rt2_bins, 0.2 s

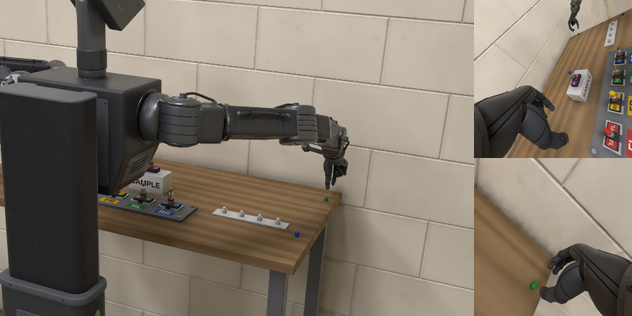R 682 -425 918, 0 0 -100, 100 1 0, 31, tips 13 18 105, 20 63 106, 5 61 106, -8 33 55, -18 33 50. L 431 260 1042, 0 0 -100, -82 57 0, 28, tips 13 -11 104, 13 -68 105, 5 -37 62, -8 -33 55, -18 -33 50. Base. Camera -1072 -769 1567, 89 33 -31, 37 -93 5

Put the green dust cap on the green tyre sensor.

0 128 128 128 128 128 128 176 128 129 127 128 126 127 128 127 127 128 128 128 128 128 128 128 128 128 128 128 128 165 128 128 128 128 128 128 128 128 128 128 128 128 128 128 128 128 128 128
